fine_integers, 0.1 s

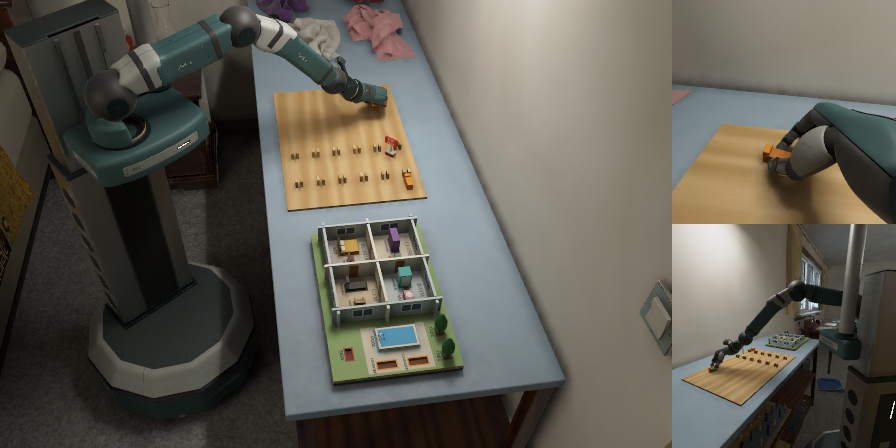R 188 758 30, -38 46 -81, 77 64 0, 5, tips 15 32 124, 15 60 126, 7 44 72. Base. Camera 1306 -474 1214, -50 48 -72, 69 73 0
18814,75815,3020,-10826,-23051,-3558,493,1507,3201,12439,1548,6021,12565,666,4367,7233,0,0,0

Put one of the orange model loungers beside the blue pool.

18826,75772,2951,-11204,-21397,-4616,132,1523,3413,12386,1542,5826,12508,661,4357,7210,0,0,5
